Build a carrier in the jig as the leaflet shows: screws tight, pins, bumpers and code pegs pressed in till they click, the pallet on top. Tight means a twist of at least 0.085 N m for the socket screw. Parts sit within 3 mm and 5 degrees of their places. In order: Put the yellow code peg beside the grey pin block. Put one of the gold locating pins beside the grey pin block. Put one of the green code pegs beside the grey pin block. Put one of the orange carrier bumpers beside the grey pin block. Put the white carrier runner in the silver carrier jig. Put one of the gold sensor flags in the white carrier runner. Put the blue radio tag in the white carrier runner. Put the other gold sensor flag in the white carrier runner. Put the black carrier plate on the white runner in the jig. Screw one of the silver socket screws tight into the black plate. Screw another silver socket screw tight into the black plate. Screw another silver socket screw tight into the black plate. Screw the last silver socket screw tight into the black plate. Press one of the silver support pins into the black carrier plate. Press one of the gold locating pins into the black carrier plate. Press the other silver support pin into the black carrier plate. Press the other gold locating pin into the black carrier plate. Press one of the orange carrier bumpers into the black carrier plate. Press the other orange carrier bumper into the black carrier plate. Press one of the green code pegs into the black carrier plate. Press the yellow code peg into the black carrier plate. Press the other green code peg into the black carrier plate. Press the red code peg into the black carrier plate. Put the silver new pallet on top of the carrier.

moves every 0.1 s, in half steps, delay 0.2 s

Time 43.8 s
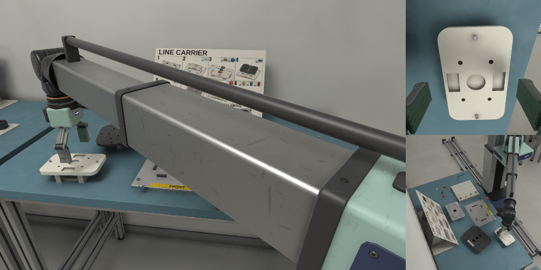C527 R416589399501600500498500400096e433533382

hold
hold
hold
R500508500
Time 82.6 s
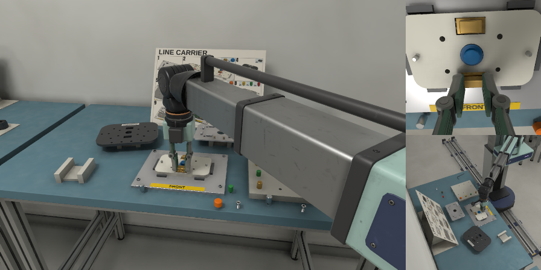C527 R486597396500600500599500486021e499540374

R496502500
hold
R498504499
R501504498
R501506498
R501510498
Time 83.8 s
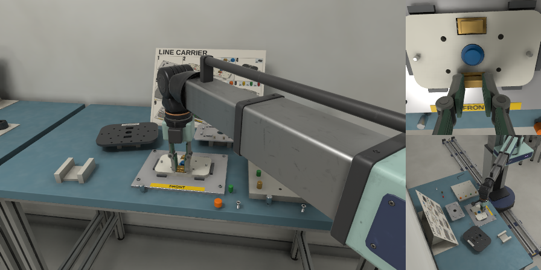C527 R486597396500600501599500486021e499540374

R496502498
hold
R499502497
hold
R502502496
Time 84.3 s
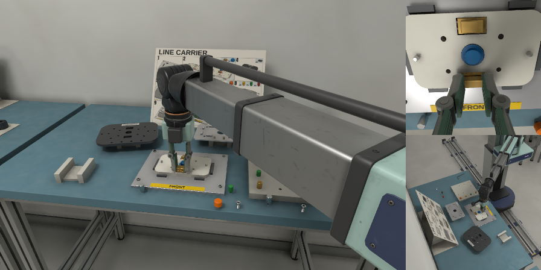C527 R486597396501600500599499486021e498540374

R503502499
R504502500
hold
R503500503
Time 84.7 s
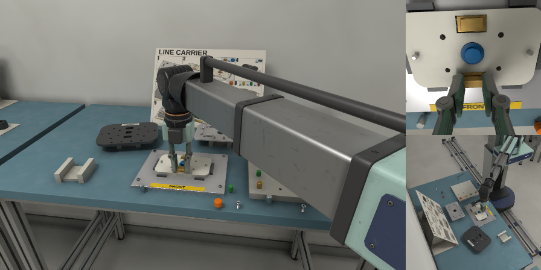C527 R486597395500600500599500486021e499540373

hold
R500500504
R500500506
hold
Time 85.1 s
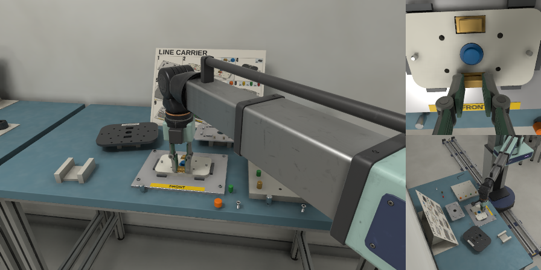C527 R487597395500600500599500486021e499540374

R497500507
hold
R495500507
R496500505
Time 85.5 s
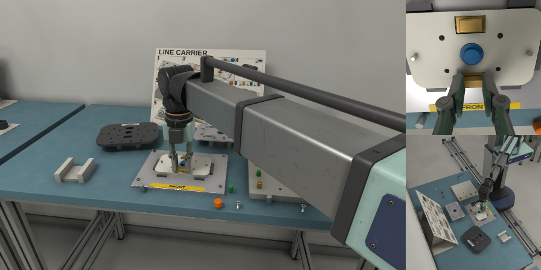C527 R487597395500600499599499486021e499540374

R497500503
hold
R501502503
R501504503
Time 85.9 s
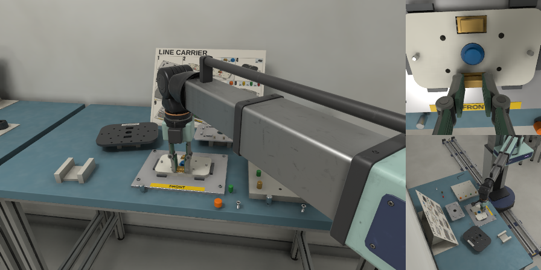C527 R486597395501600499599499486021e499540374

R501506503
R501506503
hold
hold
R501502503500500500514
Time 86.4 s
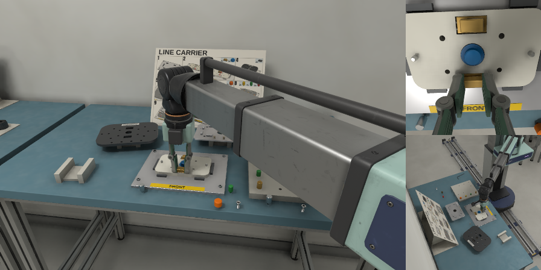C527 R486598395500600500599500486021e499541374

R501502503500500500511
hold
hold
hold
hold
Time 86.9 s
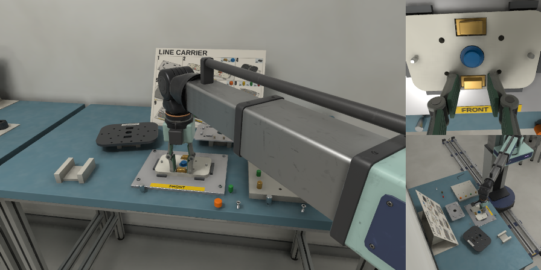C527 R486598396500600500599500486032e499541374

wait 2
R497482501500502500500
R493462506500506500503
R478446521500520500500
R459444541500536500505
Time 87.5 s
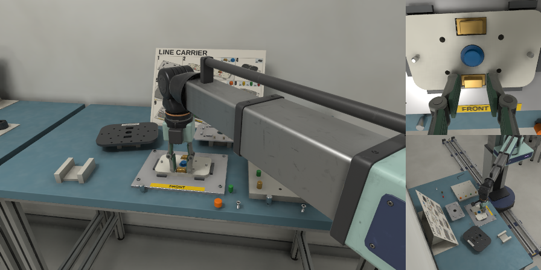C527 R486597396500600500599500485032e499541374

R436456566500554500500
R418470583500564500503
R409484594500572500500
R405494599500572500503
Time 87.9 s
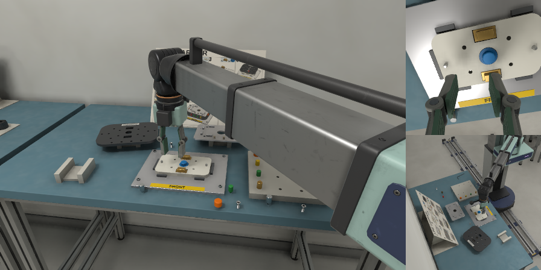C527 R479588403500600500593500464040e494533380

R404498601500574500500
R402500600502574501504
R402500600502574501500
R404502597502572501500
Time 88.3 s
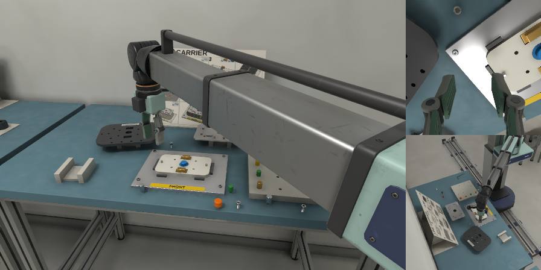C527 R465587417500600499575499433044e478531396

R407504594500568500500
R415508586500564500503
R432512569500554500500
R453516552502540501500
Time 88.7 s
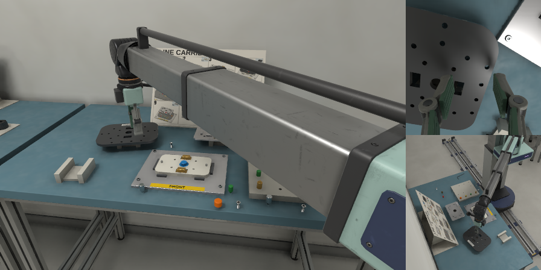C527 R449587434500600500541500409048e463531413

R473512530502524501500
hold
hold
hold
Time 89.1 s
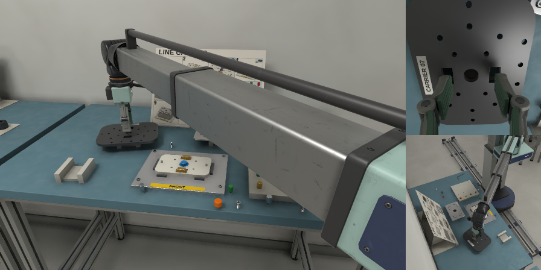C527 R440589444500600500516500401051e453533423

hold
R502508501
R502516501
R501522503
R501522503
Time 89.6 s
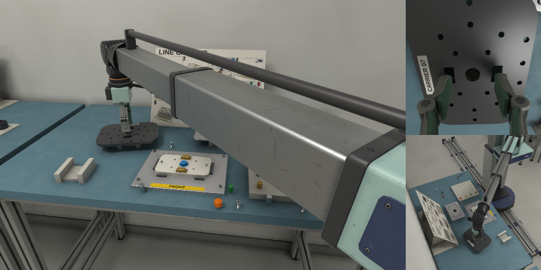C527 R439590444500600500514500401051e453533423

R501520503
R502518501
R500512500
hold
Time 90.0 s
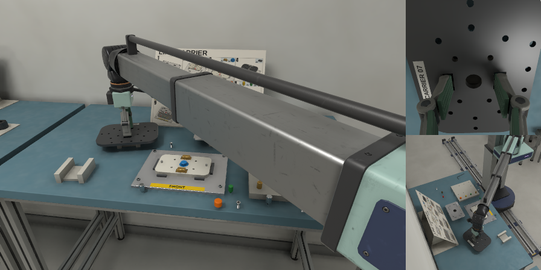C527 R439593444500600500514500401051e453537423

hold
R500502500
R498498499
hold
hold
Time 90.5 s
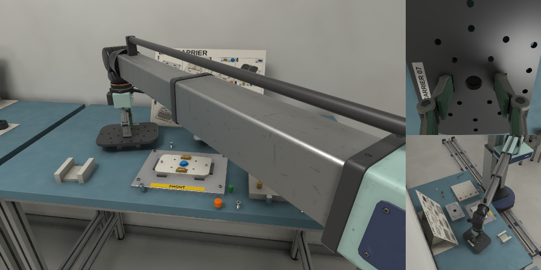C527 R439594444500600500514500401051e453537424

R500502500
R500506500
R500508500
R500506500
hold
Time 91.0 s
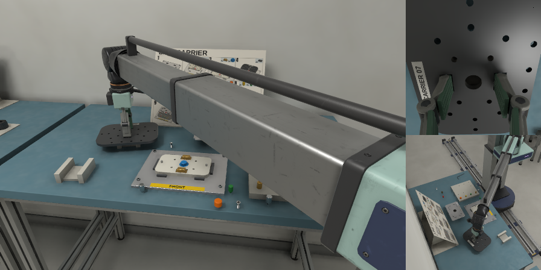C527 R439594444500600500514500401051e453537423

hold
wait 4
R500498500500500500488
hold
hold
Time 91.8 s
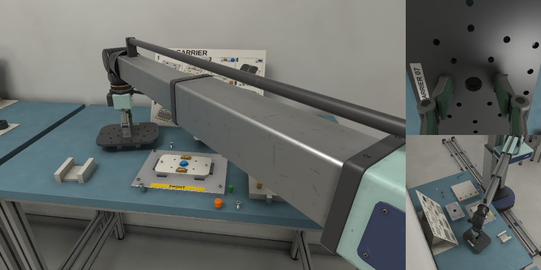C527 R439595444500600500514500401051e453538423

hold
hold
hold
hold
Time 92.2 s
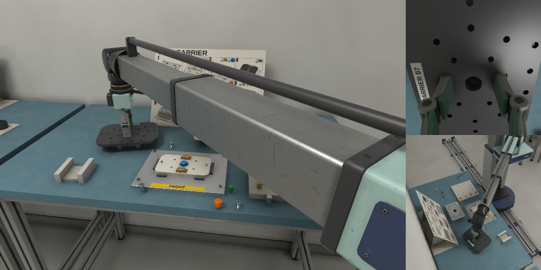C527 R439595444500600500514500401049e453538423

hold
R500486500
R505472498
R520462484500504500500
R540460467500506500500
R564468444500510500500
R584478429500514500500
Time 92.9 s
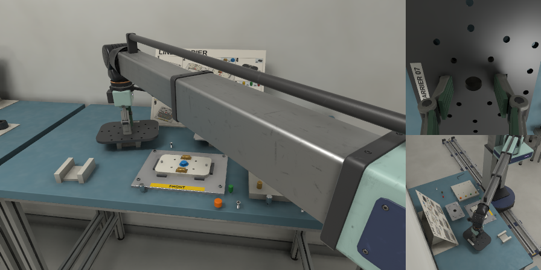C527 R441591443500600500513500401049e454535423

R598486415500516500500
R605492409500518500500
R608494406500518500500
R610496407500518500500
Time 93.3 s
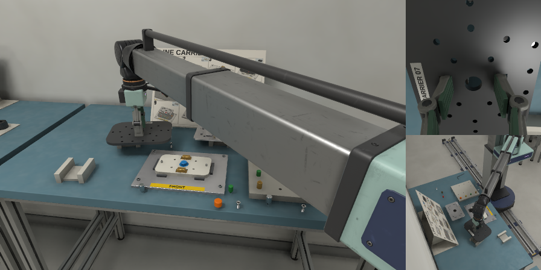C527 R454588432500600500506500400049e466532412

R610496407500518500500
R607500408498518499500
R597506417498516499500
R584514429500514500500
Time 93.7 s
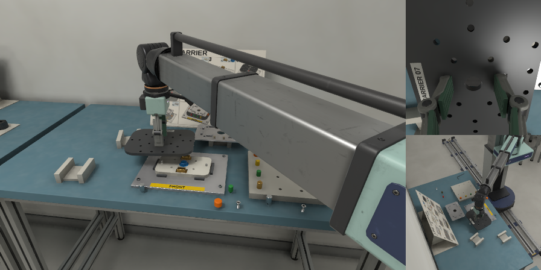C527 R473588416500600500495500400049e484532396

R560524449500510500500
R537530468500508500500
R517524485
hold
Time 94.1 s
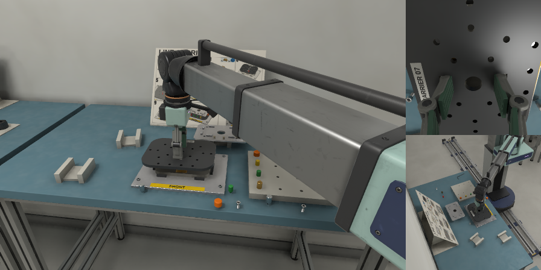C527 R486591405500600500487500401049e498534383

hold
hold
R501498498
R499502497
R499506497
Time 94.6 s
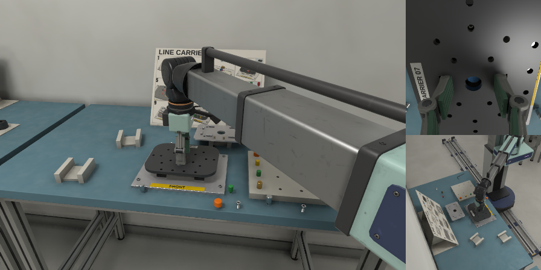C527 R487594404500600500486500401049e500537382

R500508500
R500508500
R500508500
hold
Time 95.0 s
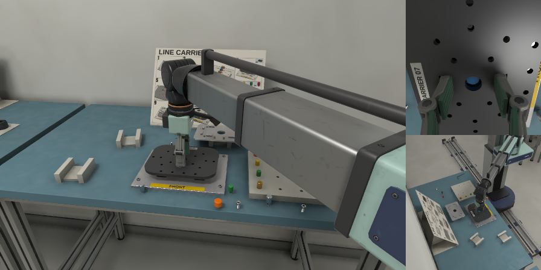C527 R487595403500600500486500401049e499538381

hold
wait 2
R501500498500500500514
hold
hold
